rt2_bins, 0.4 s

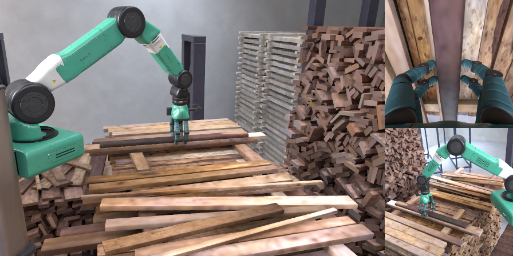R 578 -186 80, 4 5 -100, -70 -71 -6, 50, tips 18 -33 146, 18 33 146, -18 32 146, -18 -32 145. Camera -522 -881 542, 83 47 -31, 50 -86 2

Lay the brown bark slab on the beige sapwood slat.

0 126 129 163 128 128 128 74 128 113 128 128 144 128 128 144 128 128 112 128
